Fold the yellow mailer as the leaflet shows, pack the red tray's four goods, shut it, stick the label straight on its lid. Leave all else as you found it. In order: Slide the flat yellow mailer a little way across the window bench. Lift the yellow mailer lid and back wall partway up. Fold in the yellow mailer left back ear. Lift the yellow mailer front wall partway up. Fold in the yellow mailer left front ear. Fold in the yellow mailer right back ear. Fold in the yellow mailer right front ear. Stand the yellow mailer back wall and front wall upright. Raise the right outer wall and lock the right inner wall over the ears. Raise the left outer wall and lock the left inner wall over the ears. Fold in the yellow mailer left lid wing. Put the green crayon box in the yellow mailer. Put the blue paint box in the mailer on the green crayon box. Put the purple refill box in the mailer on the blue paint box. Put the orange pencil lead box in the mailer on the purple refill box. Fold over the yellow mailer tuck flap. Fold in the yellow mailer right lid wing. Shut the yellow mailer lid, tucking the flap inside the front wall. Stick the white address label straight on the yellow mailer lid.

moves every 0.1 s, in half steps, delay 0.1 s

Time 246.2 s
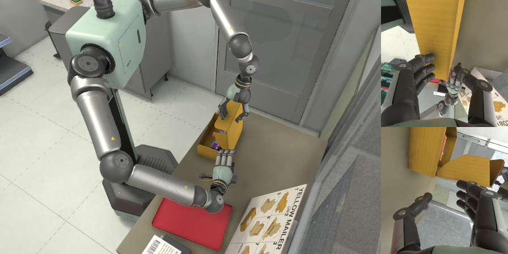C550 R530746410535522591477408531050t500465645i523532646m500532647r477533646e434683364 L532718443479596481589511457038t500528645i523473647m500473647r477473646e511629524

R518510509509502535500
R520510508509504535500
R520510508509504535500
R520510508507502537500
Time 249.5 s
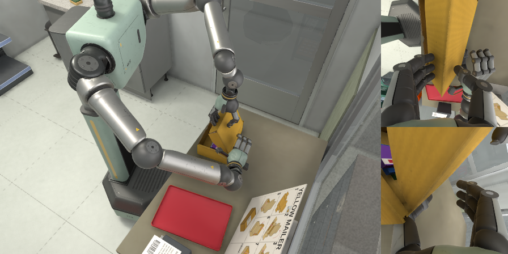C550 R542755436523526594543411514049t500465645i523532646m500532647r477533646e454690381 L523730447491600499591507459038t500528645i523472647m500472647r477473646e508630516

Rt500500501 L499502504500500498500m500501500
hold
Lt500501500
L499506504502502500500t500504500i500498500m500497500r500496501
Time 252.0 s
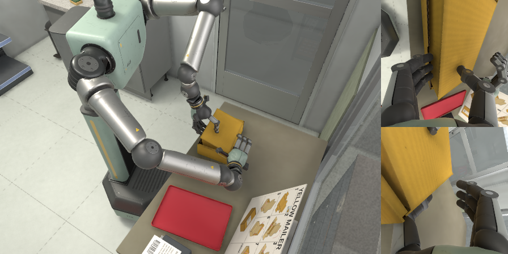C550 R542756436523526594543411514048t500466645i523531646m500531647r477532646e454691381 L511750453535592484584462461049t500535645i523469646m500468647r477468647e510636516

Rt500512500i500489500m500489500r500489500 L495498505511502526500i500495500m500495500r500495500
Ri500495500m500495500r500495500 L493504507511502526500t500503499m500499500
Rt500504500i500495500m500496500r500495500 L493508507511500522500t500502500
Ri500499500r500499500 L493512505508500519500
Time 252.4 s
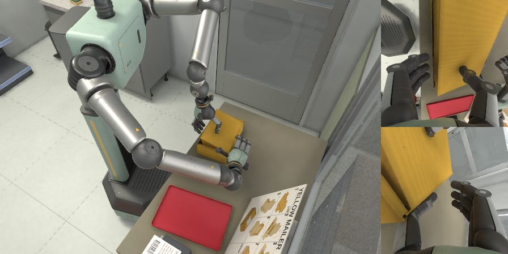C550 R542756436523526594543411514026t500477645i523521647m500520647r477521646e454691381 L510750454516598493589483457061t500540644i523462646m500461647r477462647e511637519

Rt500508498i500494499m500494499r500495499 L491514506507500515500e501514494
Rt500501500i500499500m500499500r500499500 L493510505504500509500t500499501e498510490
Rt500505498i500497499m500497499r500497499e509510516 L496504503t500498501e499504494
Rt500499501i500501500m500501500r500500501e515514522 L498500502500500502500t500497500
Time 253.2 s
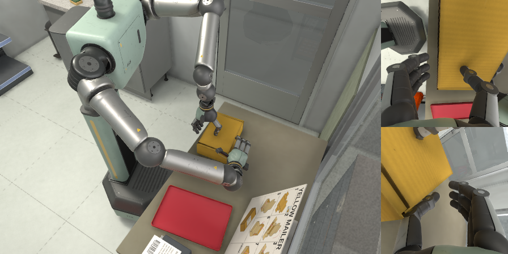C550 R542756436523526594543411514019t500481645i523517646m500517646r477518647e457693385 L509753454504600498590495456062t500541645i523461646m500462647r477461647e511639518

R497498505e532500536 Lt500496500
Re535498542
Re540494545
R495496505e543490551
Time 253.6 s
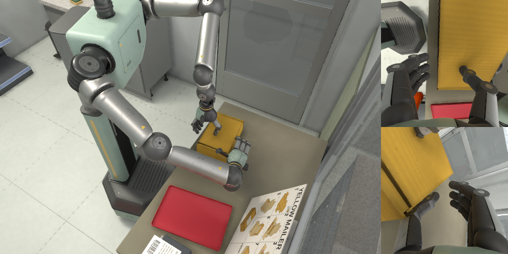C550 R542756436523526594543411514019t500481645i523518646m500517646r477518647e462694391 L508753454504600498590495456060t500540645i523461646m500462647r477461647e511639518

Re541488553
R495496507500500502500e537488554
R495496505e531492551
Re524500548
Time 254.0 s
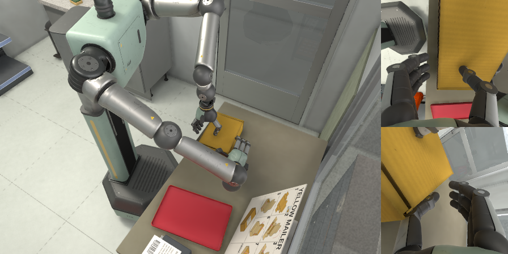C550 R543756436523526594543411514019t500481645i523518646m500517646r477518647e470692402 L508753454504600498590495456060t500539645i523461646m500462647r477461647e511639518

R495498503e518506547
R488492482e504502509 L498502502500500502500
R472482442e480490443 L498508502503500504500
R459476410500502500500e459482400 L496514503503500505500t500499500
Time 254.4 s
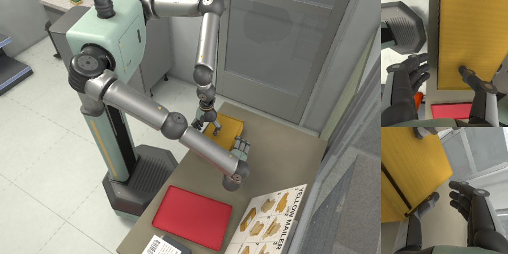C550 R542755435523526594544411514019t500481645i523518646m500517646r477518647e474692410 L509753454504600498590496456059t500539645i523461646m500462647r477461647e511639518

R454472405500504498500e454480405 L496514501503500505500
R459480429500506498500e457488429 L496512501503500505500
R470488463500506500500e456500442 L496504503t500501501
R477492486500504500500e441514440 L496498503
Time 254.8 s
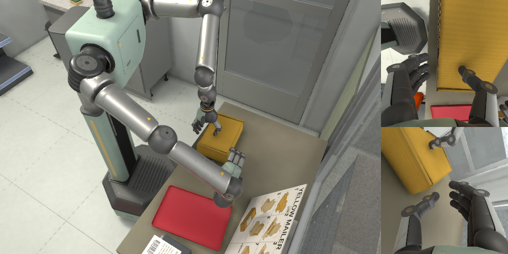C550 R533751415527526593543411513019t500481645i523518646m500517646r477518647e465689391 L509754455502600500590498457058t500538644i523461646m500462647r477461647e511640517

R479488486498506498500e426526437 L496490503
R478484482498506498500e425524450 L498484502t500501501
R476484484498506498500 L498480502t500501500
R476488491499508496500 L499480504
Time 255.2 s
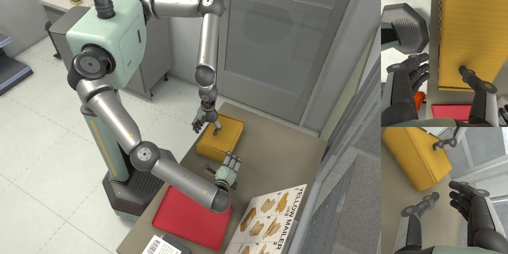C550 R529749411530527591544411512019t500481645i523518646m500517646r477518647e450693379 L509752455500600500590500456059t500539645i523461646m500462647r477461647e511639517

R468488492499512496500e410538469 L507478507
R459486488497516496500e381538465 L513476505
R453484487497518495500e380528469 L515474505
R450484486496520493500e379516475 L522472508
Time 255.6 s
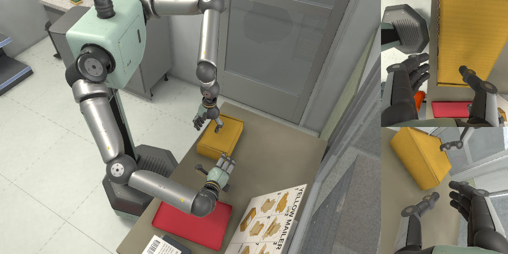C550 R523748407539528588543410510019t500481645i523518646m500517646r477518647e429701371 L510748455500600500590500456060t500540645i523461646m500462647r477461647e511636519

R443484483496524493500e371504479 L537472511
R439484482496526493500e366490484 L547474513
R438486478496526493500e377474486 L554476516
R441490471495526493500e389470494 L560476516
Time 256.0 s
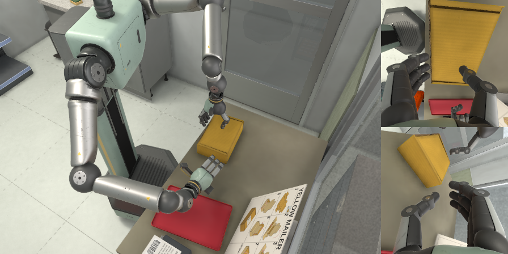C550 R511745403555528579540408505019t500481645i523518646m500517646r477518647e400702366 L518742457500600500590500456060t500540645i523461646m500462647r477461647e511632522

R446494466494528491500e401476506 L565478518
R447498462496528491500e406490519 L569478517
R444500456496528493500e410500530 L569478519
R443502450496530493500e412502538 L546484513
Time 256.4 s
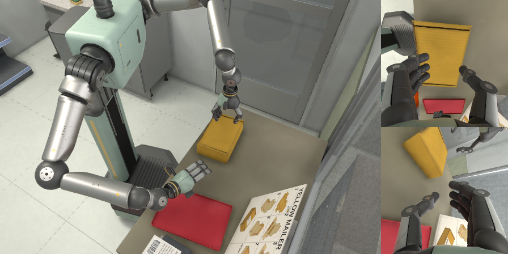C550 R500743395571527565535406501019t500481645i523518646m500517646r477518647e376696367 L532737460500600500590500457060t500540645i523461646m500462647r477461647e512630524

R438502443494534491500 L518492507
R435502440494536491500 L501498504
R435500442494536491500
R435500442492536491500
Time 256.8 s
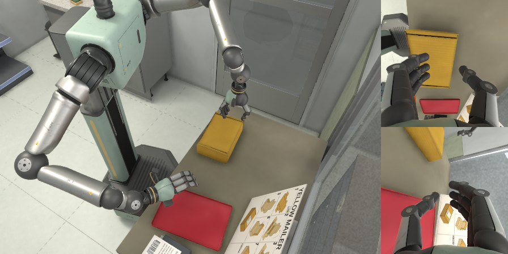C550 R487743382587525544529404497019t500481645i523518646m500517646r477518647e356697377 L539735461500600500590500456060t500540645i523461646m500462647r477461647e512630525

R440500443492534491500
R442500444494534491500
R440500443494536489500
R440500443494536489500
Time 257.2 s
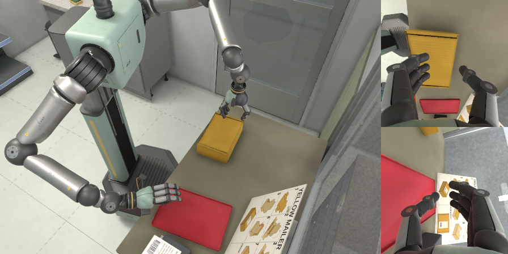C550 R474744368596520518521402495019t500481645i523518646m500517646r477518647e342699393 L539735461500600500590500457060t500540645i523461646m500462647r477461647e512630525

R438500443494534491500
R438500443494534491500
R440498443492536491500
R441500442492536491500e491520557
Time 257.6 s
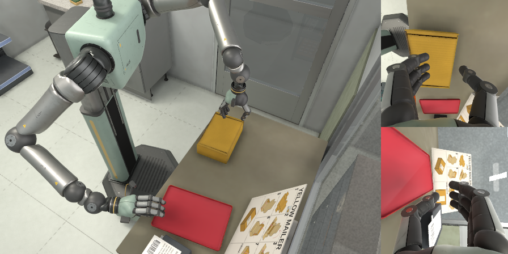C550 R461744354599513491513401495019t500481645i523518646m500517646r477518647e335703408 L538735461500600500590500457060t500540645i523461646m500462647r477461647e512630525

R441500442494536491500e498522551
R441500442494536489500
R442500444494536491500
R458498462495526493500
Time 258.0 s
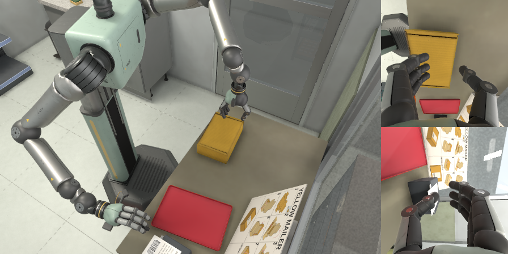C550 R448744340593505464505400497019t500481645i523518646m500517646r477518647e334707420 L539735461500600500590500457060t500540645i523461646m500462647r477461647e512630524

R483498485
R496498499
hold
hold
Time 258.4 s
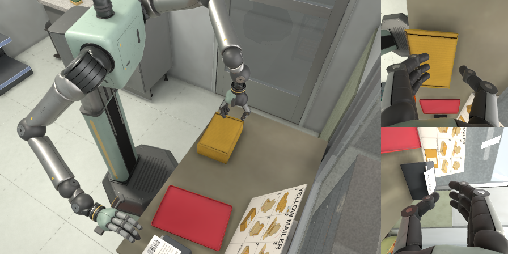C550 R443744334589502454502400499019t500481645i523518646m500517646r477518647e335710425 L539735461500600500590500457060t500540645i523461646m500462647r477461647e512630524

hold
L499498504
R501496504 L499498506
hold
L501498504
hold
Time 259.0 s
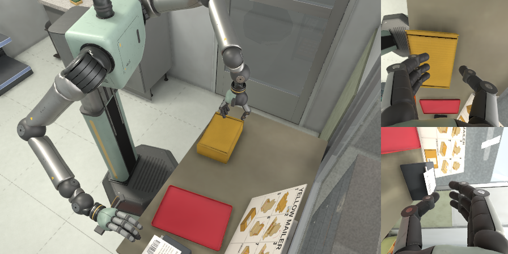C550 R443744335589502454502400499019t500481645i523518646m500517646r477518647e335710425 L539735462500600500590500457060t500540645i523461646m500462647r477461647e512630525

hold
R506526501
R515550501500498500500
R520548498 L498500502
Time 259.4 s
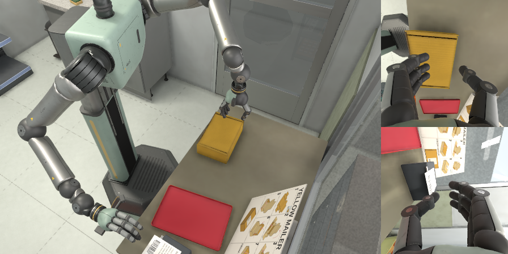C550 R444746334589502454502400499019t500481645i523518646m500517646r477518647e336711424 L539735462500600500590500457060t500540645i523461646m500462647r477461647e512630525

R520536496
R519520494
R518506490
R520500490
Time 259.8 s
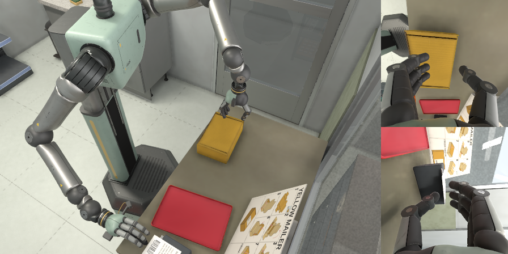C550 R448755333589502455501400499019t500481645i523518646m500517646r477518647e341716422 L539736462500600500590500457060t500540645i523461646m500462647r477461647e512630525

R520500490
R513498493
hold
hold
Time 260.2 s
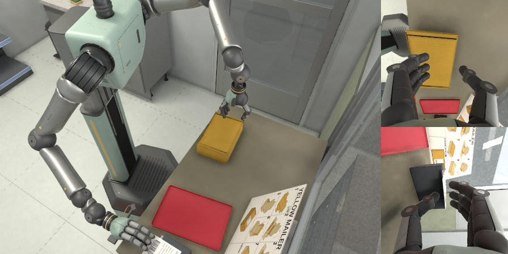C550 R453755331589502455502400499019t500481645i523518646m500517646r477518647e344718419 L539735462500600500590500457060t500540645i523461646m500462647r477461647e512630525

hold
hold
Rt500502500i500499500m500499500r500497499
Rt500505500i500496500m500496500r500494499
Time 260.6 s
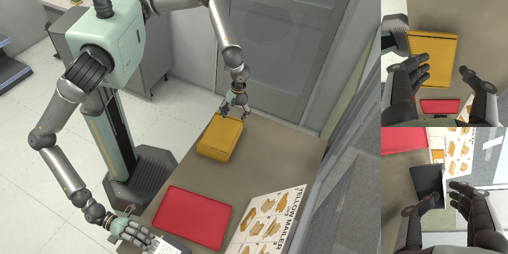C550 R452755331589502455502400499019t500481645i523518646m500517646r477518647e344718419 L539735462500600500590500457060t500540645i523461646m500462647r477461647e512630525

R498496502r500494500
Rt500505500i500496500m500496500
Rt500505500i500496500m500496500r500495500
Rt500505500i500496500m500496500r500495500
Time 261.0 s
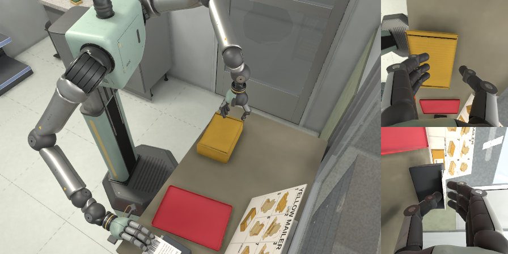C550 R452755331589502455502400499010t500486645i523513646m500513646r477512647e344718419 L539735462500600500590500457060t500540645i523461646m500462647r477461647e512630525

Rt500505500i500496500m500496500r500495500
Rt500505500i500496500m500496500r500495500
Rt500505500i500496500m500496500r500496500
Ri500496500m500496500r500499500
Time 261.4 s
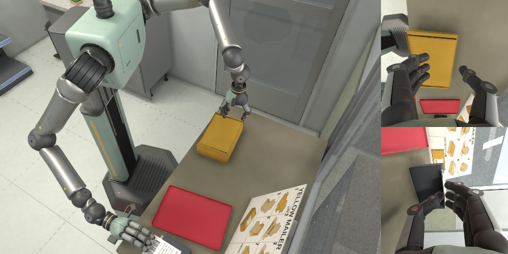C550 R452755331589502455502400499000t500491645i523509646m500509646r477507647e344718419 L539735462500600500590500457060t500540645i523461646m500462647r477461647e512630525

Rt500500499i500496500m500496500
Rt500503498i500500499m500499499r500496498
Rt500507497i500499499m500499499r500495498
Rt500510496i500498499m500498499r500494498
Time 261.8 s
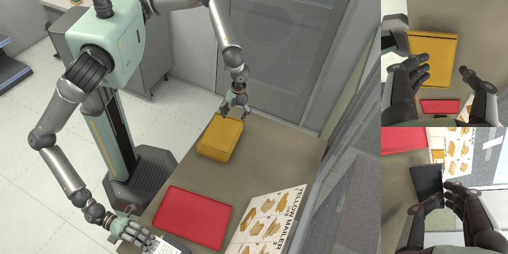C550 R452755331589502455502400499000t500491645i523507646m500507646r477506647e344718419 L539735462500600500590500457060t500540645i523461646m500462647r477461647e512630525

Rm500497499
hold
Rm500496498
Ri500497498
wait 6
R498496502
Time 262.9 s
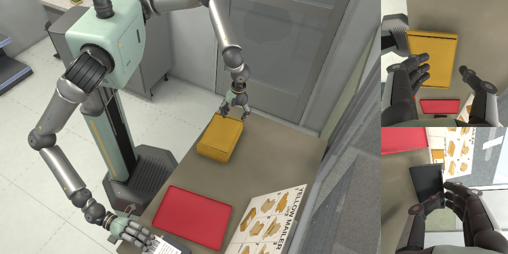C550 R452755331589502454502400499000t500493645i523507646m500507646r477507647e344718419 L539735462500600500590500457060t500540645i523461646m500462647r477461647e512630525

R499488504
R497480505
R495474505500498500500
R493468505
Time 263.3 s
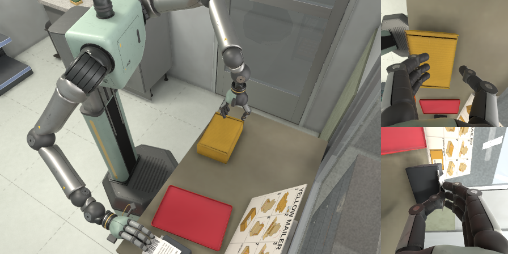C550 R452753331589502455502400499000t500494644i523505645m500508646r477504647e343717419 L539735462500600500590500457060t500540645i523461646m500462647r477461647e512630525

R493460505t500505497m500494497
R491456506
R491452508
R491452508
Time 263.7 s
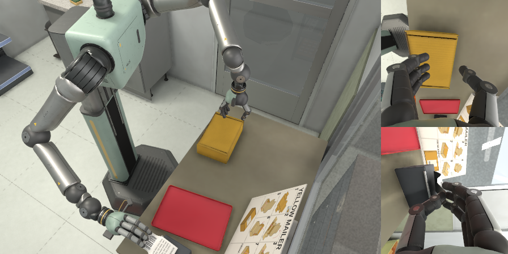C550 R451744332589502455502400499000t500495644i523505644m500508646r477501645e339714420 L539735462500600500590500457060t500540645i523461646m500462647r477461647e512630525

R493468505
hold
hold
hold
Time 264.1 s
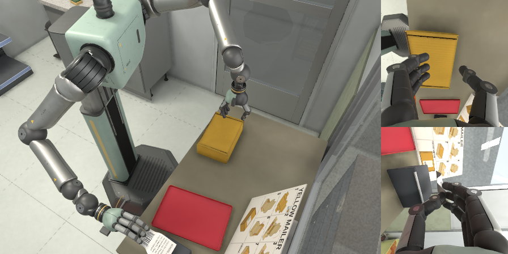C550 R450739332589502455502400499000t500495644i523505644m500508646r477501645e337711421 L539735462500600500590500457060t500540645i523461646m500462647r477461647e512630525

hold
Re498494492
R498496502e491480477
Re485468464
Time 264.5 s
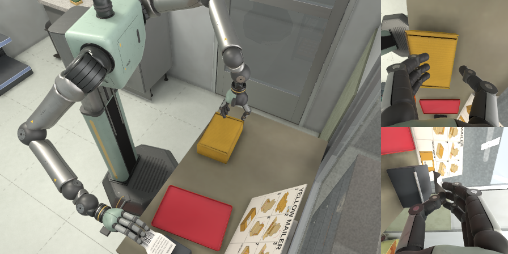C550 R450739332589502455502400499000t500495644i523505644m500508646r477501645e336711420 L539735462500600500590500457060t500540645i523461646m500462647r477461647e512630525

R500498502e486464460
Re490464459
R512496528
R530496567500500502500
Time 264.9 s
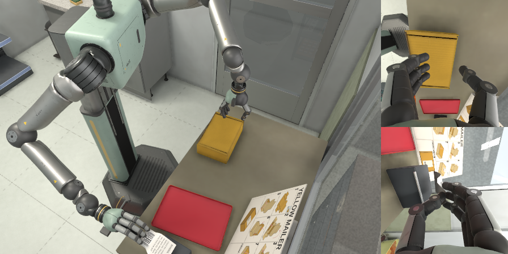C550 R450739333589502455502400499000t500495644i523505644m500508646r477501645e333703412 L539735462500600500590500457060t500540645i523461646m500462647r477461647e512630525

R541496592501500504500
R544496599501498504500t500504498
R544498597502498502500
R543498593502498502500
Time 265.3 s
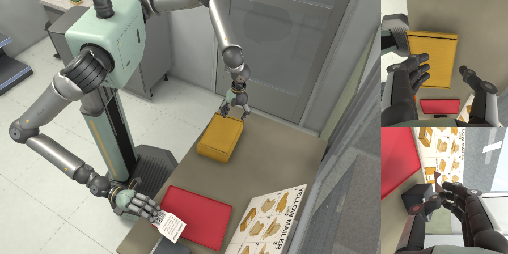C550 R459739352590505456504400498000t500494644i523505644m500508646r477501645e332705418 L539735462500600500590500457060t500540645i523461646m500462647r477461647e512630525

R544498595501496504500e507520525
R544496595501496504500e511522526
R544496597502498502500e517528535
R544498597502498502500
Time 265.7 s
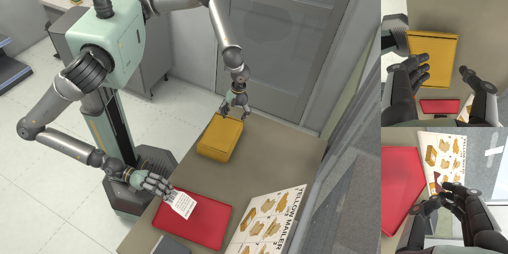C550 R469738373590507457506400497000t500494644i523505644m500508646r477501645e334710426 L539735462500600500590500457060t500540645i523461646m500462647r477461647e512630525

R544498597501498504500
R544498595501498504500e527534542
R544498595503496504500e529532535
R544498595e533532544
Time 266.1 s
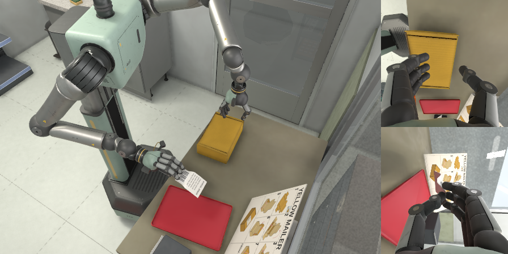C550 R479738394590510458509400496000t500494644i523505644m500508646r477501645e339717436 L539735462500600500590500457060t500540645i523461646m500462647r477461647e512630525

R544498597502498502500
R544498597501498504500
R544498597501498504500
R544498597503496504500
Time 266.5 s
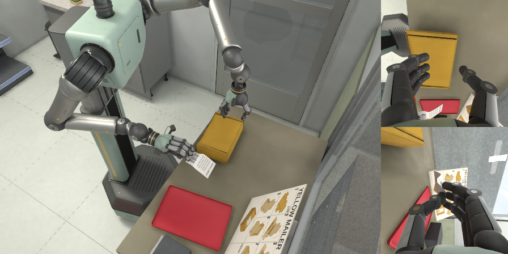C550 R490738415591512459511401495000t500494644i523505644m500508646r477501645e347723449 L539735462500600500590500457060t500540645i523461646m500462647r477461647e512630525

R541498594
R544498595502498502500
R544498595503498504500t500504499m500492497e551522532
R546496595501498504500e557532499
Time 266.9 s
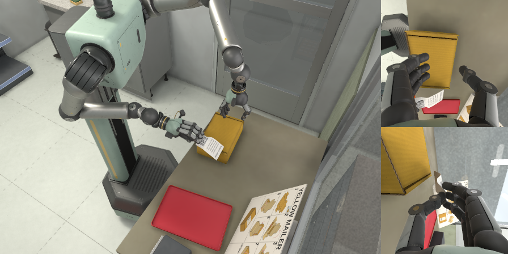C550 R500737436591515461513401493000t500494644i523505644m500508646r477501645e356726464 L539735462500600500590500457060t500540645i523461646m500462647r477461647e512630525

R540500586501498504500e559532490
R533506575503498504500e558528494
R523514554503498505500e549524490
R513522532504498507500e537520482
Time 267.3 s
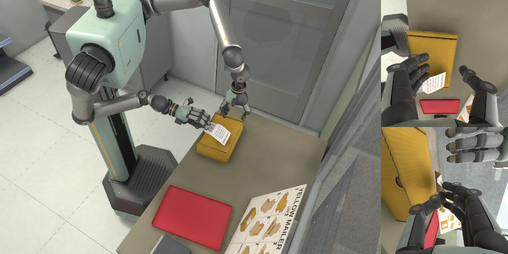C550 R509739454591518462516402492000t500494644i523505644m500508646r477501645e369733464 L539736462500600500590500457060t500540645i523461646m500462647r477461647e512630525

R505528513506500511500e522512489
R500528502509500515500e520506498
R500524500510500520500e526508499
R500518498513500526500e535510501
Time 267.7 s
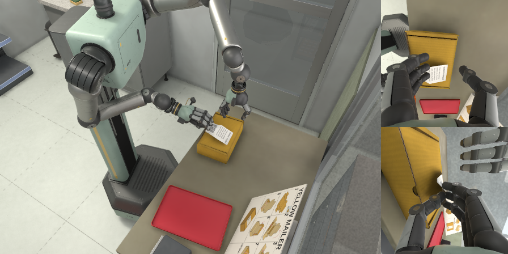C550 R510745457589529464526404487000t500494644i523505644m500508646r477501645e374736462 L539735462500600500590500457060t500540645i523461646m500462647r477461647e512630525

R500510500513500522500e535510501
R498504500507500513500e525508495
hold
hold
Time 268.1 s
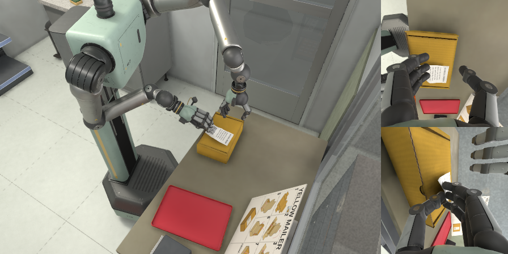C550 R510747457584542466538409481000t500494644i523505644m500508646r477502645e380738461 L539735462500600500590500457060t500540645i523461646m500462647r477461647e512630525

hold
R500500500504498499500
R500500502507494496500r500498499
R502498500507492496500
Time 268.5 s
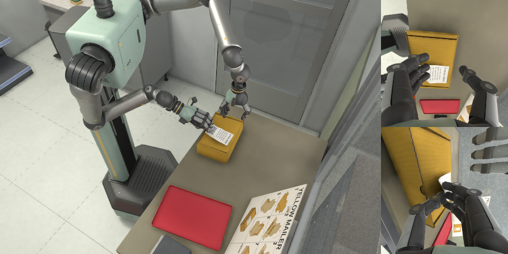C550 R510747457585543468538410480000t500494644i523505644m500508646r477502645e380738460 L539735462500600500590500457060t500540645i523461646m500462647r477461647e512630525

R502498498507494496500
R500498500505496497500
hold
hold
